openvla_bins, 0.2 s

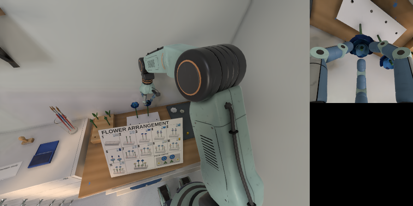R -51 -17 690, -6 68 73, -97 14 -21, 33, tips 0 -25 147, 21 12 146, -21 12 146. Base. Camera 1509, 0 -69 -72

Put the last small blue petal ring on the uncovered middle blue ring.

128 124 123 128 128 128 66 128 127 128 129 129 129 127 129 129 128 128 128
